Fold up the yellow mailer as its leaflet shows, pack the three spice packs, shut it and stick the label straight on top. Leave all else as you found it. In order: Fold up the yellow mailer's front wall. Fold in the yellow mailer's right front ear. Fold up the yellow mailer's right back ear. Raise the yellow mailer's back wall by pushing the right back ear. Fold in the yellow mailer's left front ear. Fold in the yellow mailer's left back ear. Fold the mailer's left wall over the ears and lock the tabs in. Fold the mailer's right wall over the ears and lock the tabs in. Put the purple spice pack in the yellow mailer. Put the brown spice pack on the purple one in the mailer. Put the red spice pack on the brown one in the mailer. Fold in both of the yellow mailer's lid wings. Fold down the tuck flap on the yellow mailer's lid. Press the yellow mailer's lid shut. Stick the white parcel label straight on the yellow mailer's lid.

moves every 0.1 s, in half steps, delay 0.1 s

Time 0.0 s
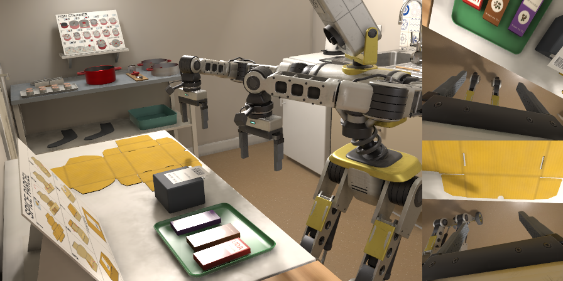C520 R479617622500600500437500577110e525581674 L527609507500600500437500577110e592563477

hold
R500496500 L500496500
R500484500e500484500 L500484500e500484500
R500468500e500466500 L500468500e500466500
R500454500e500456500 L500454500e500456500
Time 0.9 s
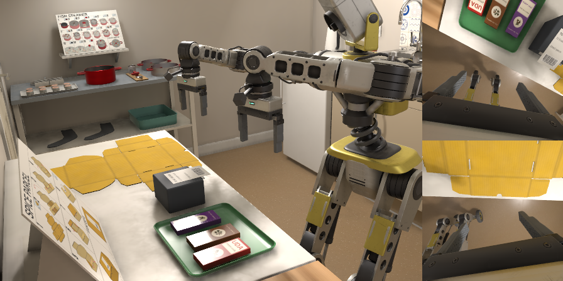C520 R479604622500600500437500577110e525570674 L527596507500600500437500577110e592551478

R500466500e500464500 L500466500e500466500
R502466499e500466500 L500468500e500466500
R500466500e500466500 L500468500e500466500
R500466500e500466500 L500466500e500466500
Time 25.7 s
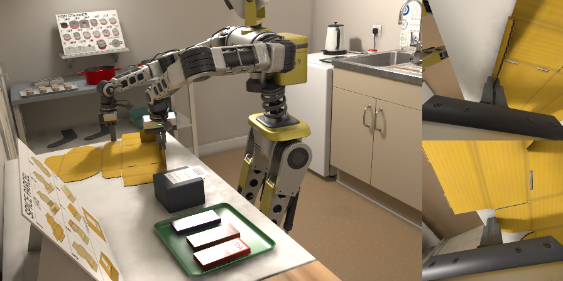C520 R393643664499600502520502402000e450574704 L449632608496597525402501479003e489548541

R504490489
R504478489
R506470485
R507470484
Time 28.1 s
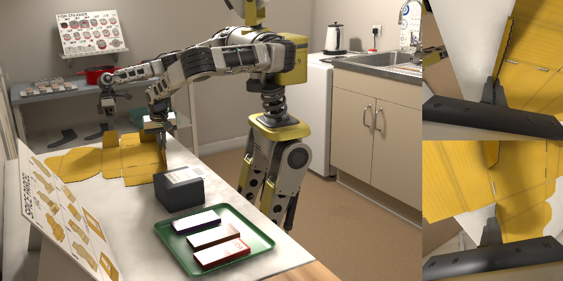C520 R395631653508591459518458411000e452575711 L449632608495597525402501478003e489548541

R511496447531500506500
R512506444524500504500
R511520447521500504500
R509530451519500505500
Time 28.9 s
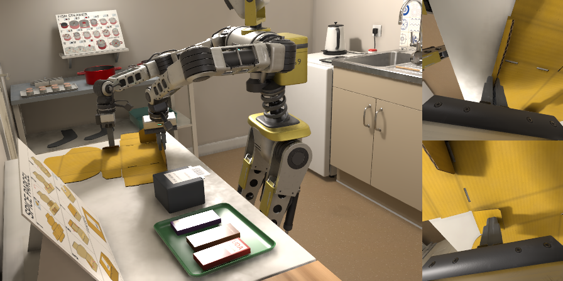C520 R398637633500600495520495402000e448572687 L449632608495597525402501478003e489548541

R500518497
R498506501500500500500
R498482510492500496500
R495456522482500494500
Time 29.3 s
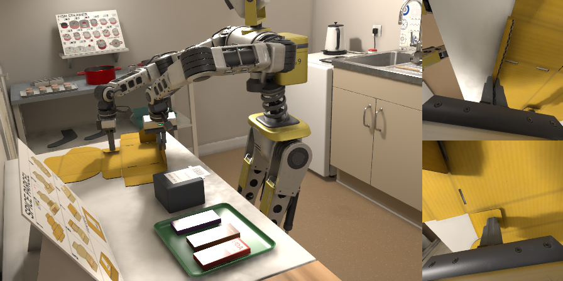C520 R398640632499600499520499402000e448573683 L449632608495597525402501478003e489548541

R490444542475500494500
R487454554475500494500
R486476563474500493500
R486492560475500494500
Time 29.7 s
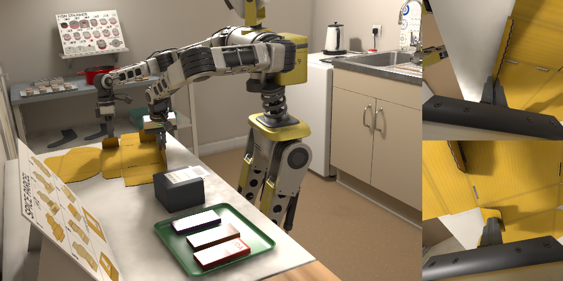C520 R397631640503599484520484403000e448571698 L449632608495597525402501478003e489548541

R492498535487500497500
R497500503500500500500
R500500490506500501500
R499502498500500500500
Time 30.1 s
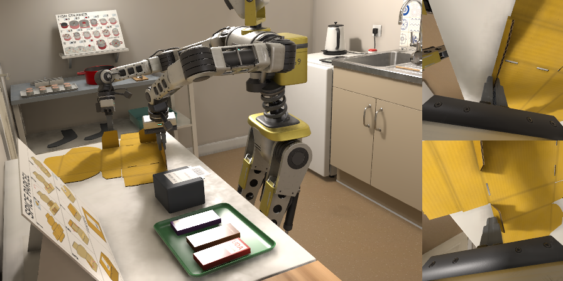C520 R395629648505596474519473406000e450572706 L449632608495597525402501478003e489548541

R497506518485500497500
R494506533476494496511
R494488531492466506500
R497466513512434521515
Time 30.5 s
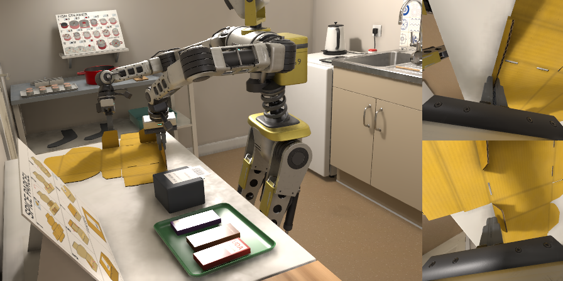C520 R395630651507594466520465408011e451573709 L449632608495597525402501478003e489548541

R500458500521416526500
R500466497522414524521
R500478490518412522500
R500486484515412519523
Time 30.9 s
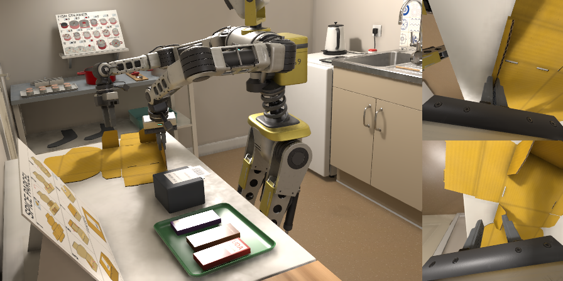C520 R395623652506598481571482432047e449567706 L449632608495597525402501478003e489548541

R501494479514410514500
R500496477514412512516
R501500479513422510500
R499500483509436508500
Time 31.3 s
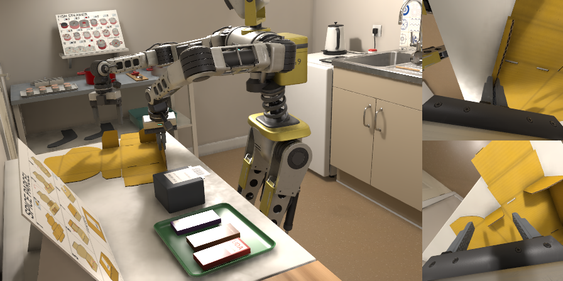C520 R395621648503600495599497489086e447564699 L449632608495597525402501478003e489548541

R501500489505462503500
R499500496
hold
R500502500500500500500
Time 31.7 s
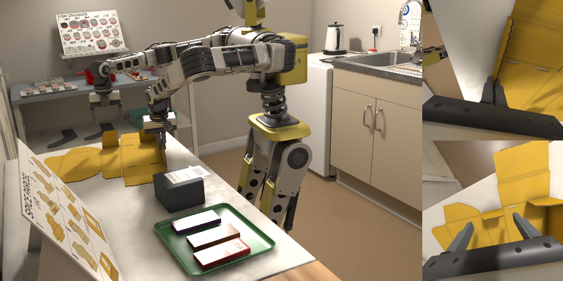C520 R395620646500600500598500520086e446563696 L449632608495597525402501478003e489548541

R500500500
R497506500 L502508499
R496532498500500500500 L502510499
R496562495500498500500 L502514499
R497570497
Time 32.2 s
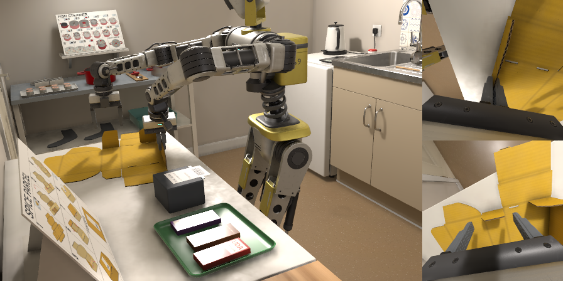C520 R395623646500600500598500520086e446564695 L449632608495597525402501478003e489548541

R497558497500500500488
R499534498
hold
hold
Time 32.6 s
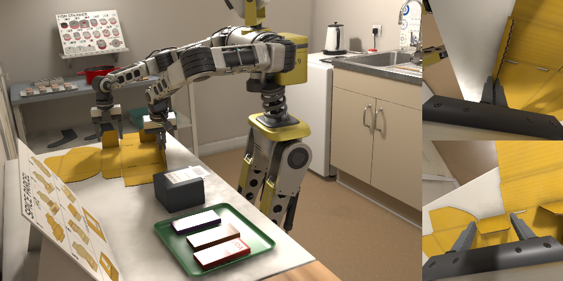C520 R394635645500600500598500521074e447570693 L449632608495597525402501478003e489548541

R498500501500500500460
R497500500500500500460
R500502500500500500490
R499500498500500500490
R500500500500500503490
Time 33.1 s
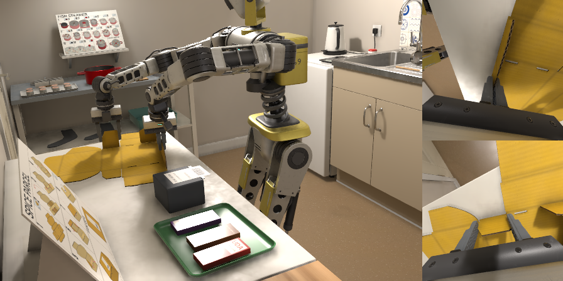C520 R394635645499600500598500521062e447570693 L449632608495597525402501478003e489548541

R503496500497500518500
R508492504492500535500
R514490504488500548500
R518492506487500554500
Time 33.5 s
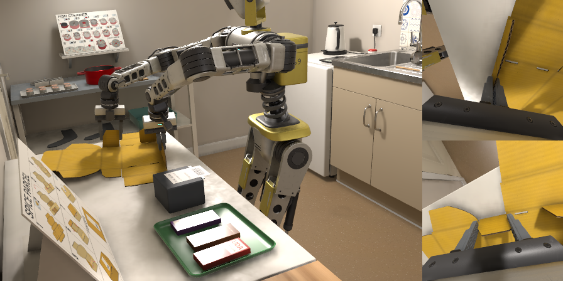C520 R395634645486599498597514521062e448570702 L449632608495597525402501478003e489548541

R522494508486498560500
R525498508486498565500e530512569
R526500507489498547510e520504543
R525502506499498508507e504488517
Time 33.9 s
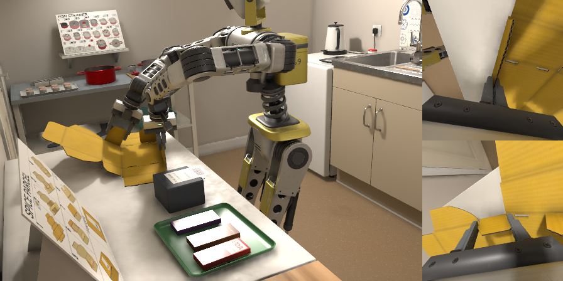C520 R400631646443581488580558516062e454571719 L449632608495597525402501478003e489548541

R524500504507496474508
R526496507512498454500
R529492507514498445505
R533486506517498435500
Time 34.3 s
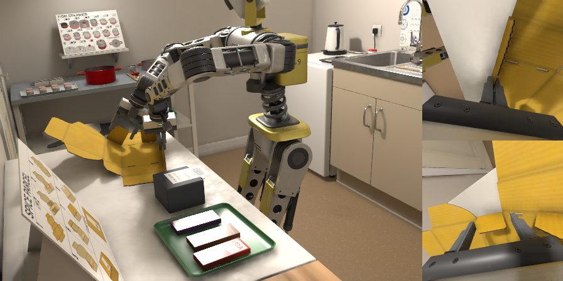C520 R405630648450586489584551517076e454567721 L449632608496597526402501480003e489548541

R536482507517498435500
R539486507515498442500
R539494507509500457496
R538506508504500476500
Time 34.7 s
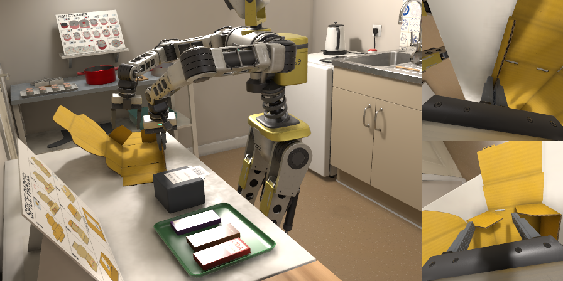C520 R411624649490599498597511521081e450562713 L449632608496597526402501480003e489548541

R532516508504498489491
R525520508
R522524508502500493488 L499512498
R526526510 L499510498
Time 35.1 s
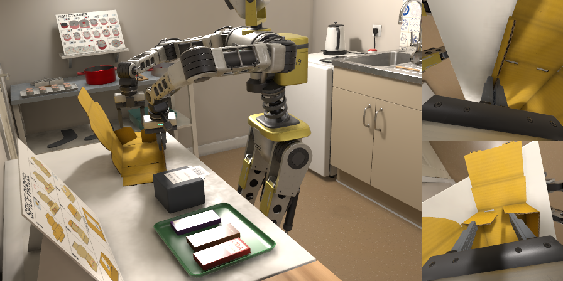C520 R417624650497600499598503521071e450562714 L449632608495597526402501480003e489548541

R522528508503500495497 L499508498
R512530506
R505528503
L499506498
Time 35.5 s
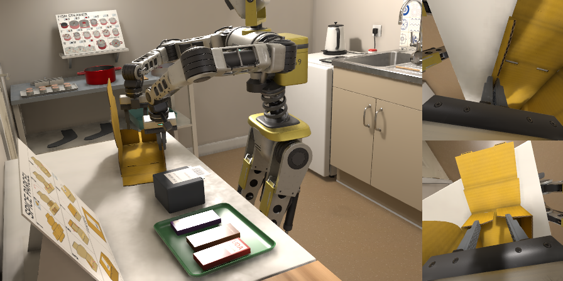C520 R421626651498600500598502521055e451563716 L449632608495597526402501480003e489548541

hold
hold
R500526503 L499504498500496497523
L497498497
L500474490e510474490
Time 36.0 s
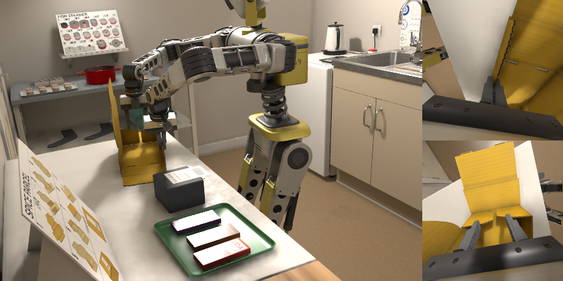C520 R421626651498600500598502521055e451563716 L449632608496597526402501480005e489548541

L504448479497498500521e516458485
L534444452483504498500
L564454430471508495517
L583486428467506494500
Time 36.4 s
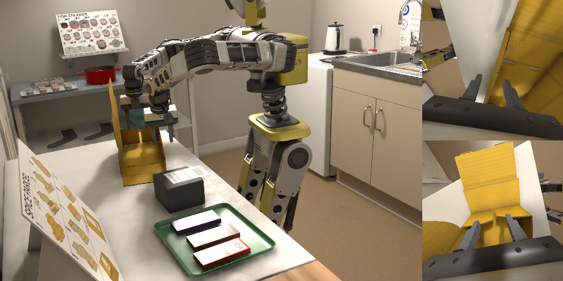C520 R421626651498600500598502521055e451563716 L453624603496598521402501480047e492540538

L586524441468502492500
L554558465481500495500
L512574486
L481554489
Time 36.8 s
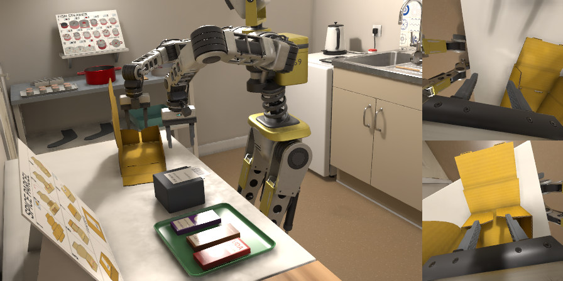C520 R421626651498600500598502521055e451563716 L469627590499600501402499482064e496535534

L465520485e492510506
L456502484
L454502491
L450502499
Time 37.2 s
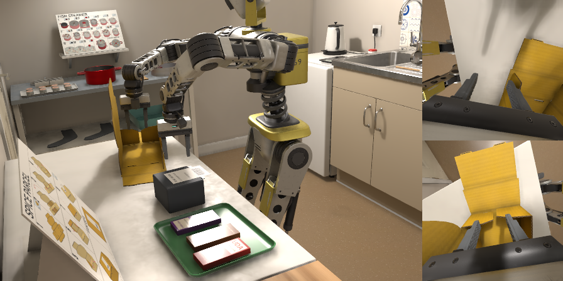C520 R421626651498600500598502521055e451563716 L463633588500600500402500482064e494539536

L448502509
L446500523504500499500
L449502536510500502500
L460502545514500504500
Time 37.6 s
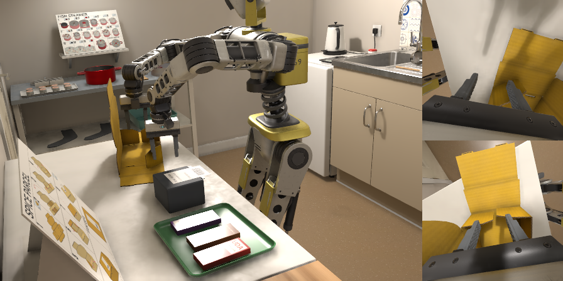C520 R421626651498600500598502521055e451563716 L453633590500600502402501482064e491542540

L473502550515500503500
L485502551517500502500
L493502552515500503500
L498504558510500502500
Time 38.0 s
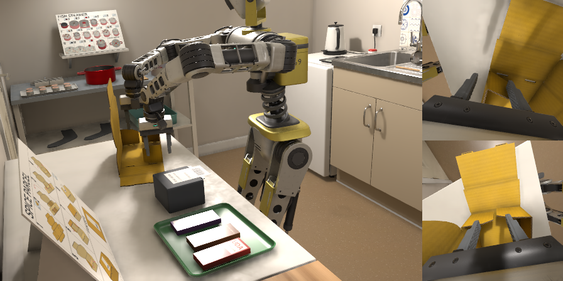C520 R421626651498600500598502521055e451563716 L447633600498599512402501482064e488546543

L501504561506500501500e479502535
L500504541
L497502513500500500460
L497502500500500500460
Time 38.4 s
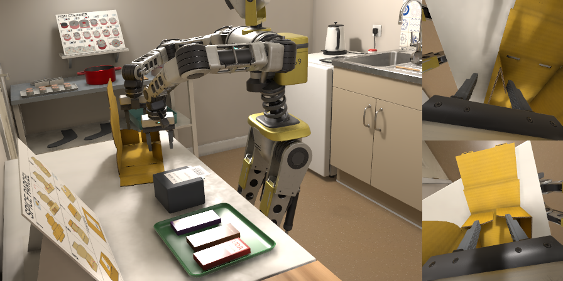C520 R421626651498600500598502521055e451563716 L447634611497598517402500482064e485547548

L499502498500500500460
L499502498500500500473
hold
hold
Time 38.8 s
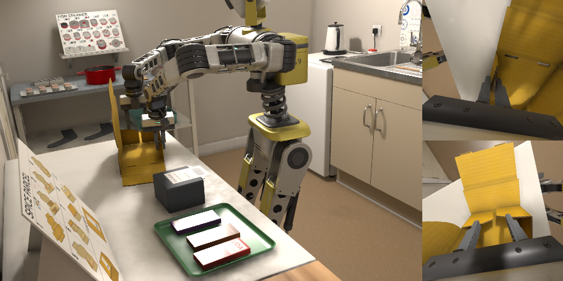C520 R421626651498600500598502521055e451563716 L447633611496598517402500482011e485547548

hold
R500526503502500496500 L499504498500502497500
L499504498500502497540
L499504498500502497540
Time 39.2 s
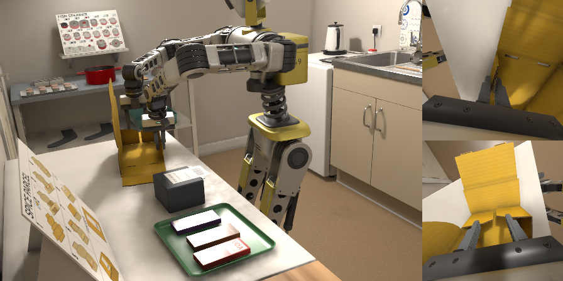C520 R421626651498600499598502521055e451563716 L447634611496598517402500481013e485547548

L497502500502502499536
hold
L496502495499500498500
L495500463496500498500
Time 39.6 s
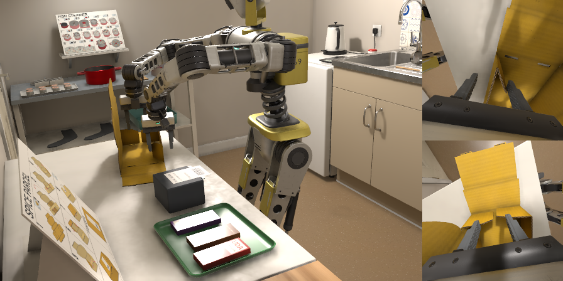C520 R421626651498600499598502521055e451563716 L447634611497598518402500482065e485547548

L493500428492500499500
L500500420487500497500
L508500437483500495500
L503500469
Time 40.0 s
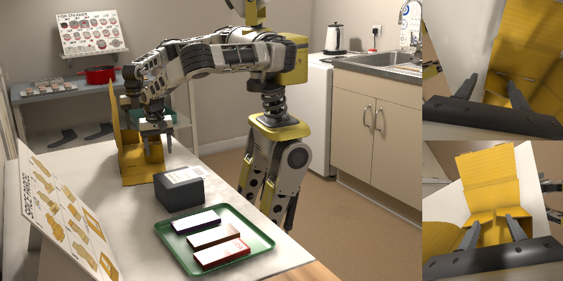C520 R421626651498600500598502521055e451563716 L447633597498599510402500482065e488546543

L495502497497500500500
L492502506
L497502503
L509502485496500498500
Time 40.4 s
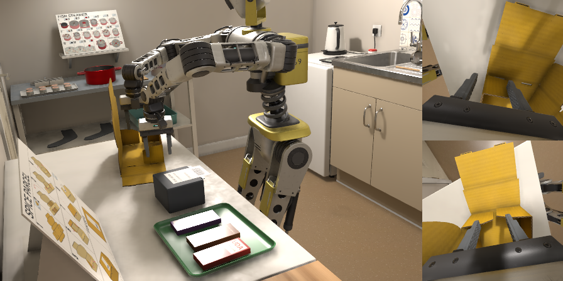C520 R421626651498600499598502521055e451563716 L447633596498600508402500482065e488545542

L511502463492504499484
L479504439504528515500
L442504428521554529483
L428504430528562534500
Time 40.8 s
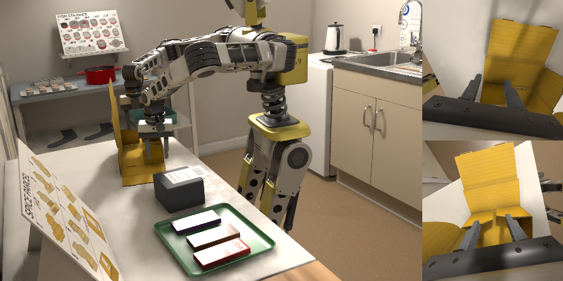C520 R421626651498600499598502521055e451563716 L446633586493599510400493496035e492544538

Re500510497 L427502441526560533500e549562450
L427502448525558534484e544584465
L428504452525556534500e527594486
L432506454524556532484e512590508
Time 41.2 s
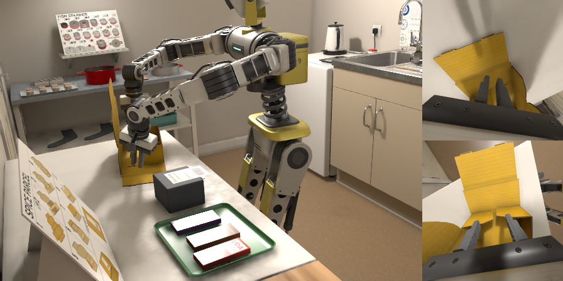C520 R421626651498600499598502521055e451563716 L430633574479591536412466534016e502558526

L442506472519546526500e490570526
L453504486514536520500
L459502497511530517500
L459502497511526514500
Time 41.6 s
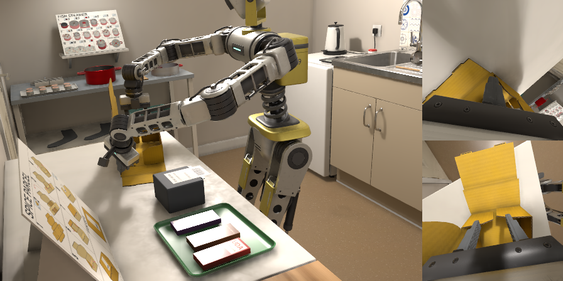C520 R421626651498600499598502521055e451563716 L419634569478581555434446553000e501572530

L456502497511526514500
L468504498508522514500
L484504500
hold
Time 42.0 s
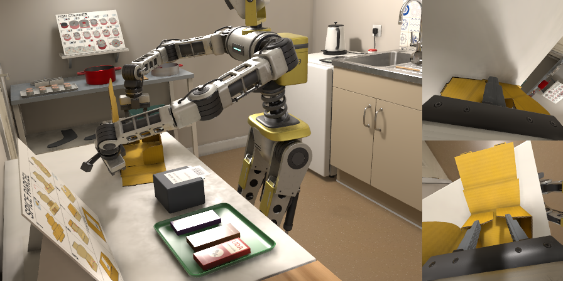C520 R421626651498600499598502521055e451563716 L412634569481574564449436558000e492575543

L496502498500500500500
hold
hold
L494504525
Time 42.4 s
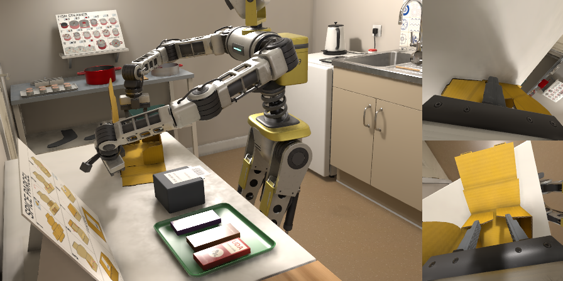C520 R421626651498600499598502521055e451563716 L412634568480574565450436558000e491575544

L491504546
L491504546499500498500
L495502532
L514502517497502503500
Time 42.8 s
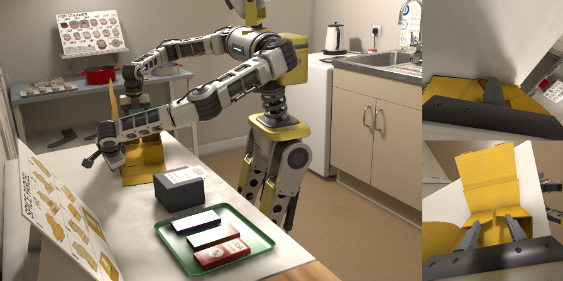C520 R421626651498600499598502521055e451563716 L411634576481574564449437558000e491576544

L533504506495504504500
L541504506493508508500
L537504511489512512500
L534504516470522517500
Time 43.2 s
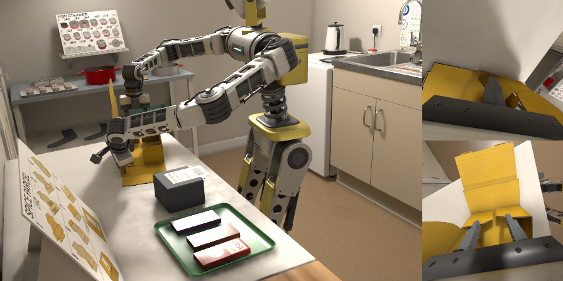C520 R421626651498600499598502521055e451563716 L418634579479576562455437563000e498576536

L529504523450532525500
L526502536440534525500
L524504545437528517500
L514502553443514512500
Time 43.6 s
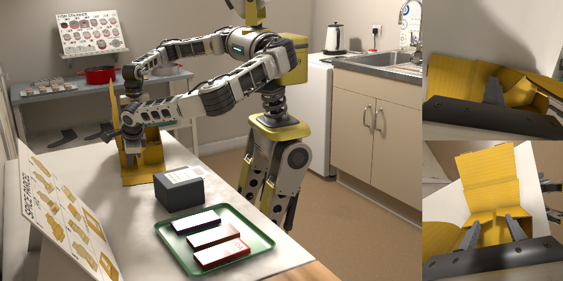C520 R421626651498600500598502521055e451563716 L425634584476590535481460590000e500570531

L501502553453500509500
L493502549466494509500
L487500544478494510500
L480500545483496511500
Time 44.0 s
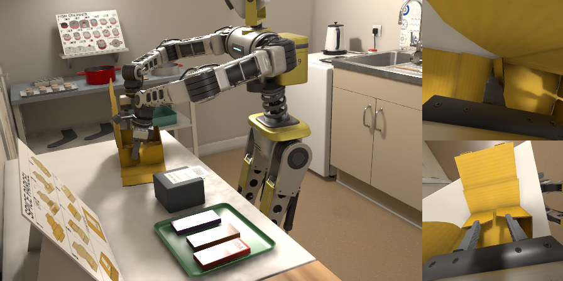C520 R421626651498600499598502521055e451563716 L426634595468595506484489598000e491562540

L471502544483498511500
L465504536485498510500
L462502526489498509500
L466502515494498505500
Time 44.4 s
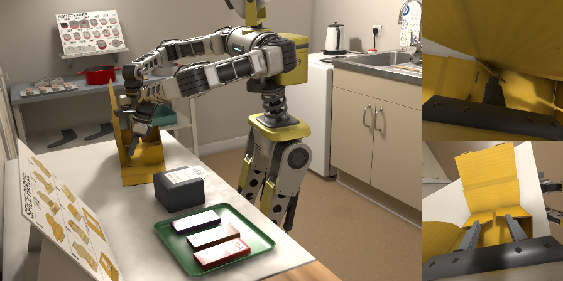C520 R421626651498600499598502521055e451563716 L420634603460592494482499598000e484562551

L472502507
L484502503
L496502498
L521502488505502496500
